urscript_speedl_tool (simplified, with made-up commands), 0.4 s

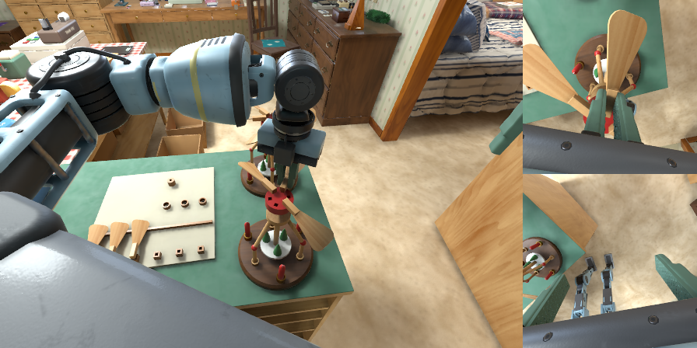R 384 209 240, 0 100 0, 93 0 -38, 110. L 51 367 342, -1 100 -3, 92 0 -39, 11. Base. Camera 616, 0 71 70, 100 0 0

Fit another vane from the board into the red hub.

right: speedl(in_tool([0.000, 0.000, 0.000, 0.00, 0.00, 0.00]), a=5)
right: rq_move(0)
left: speedl(in_tool([0.001, -0.001, 0.006, -0.01, -0.04, 0.00]), a=5)
left: rq_move(200)
set_base([0.000, 0.000, 0.000])
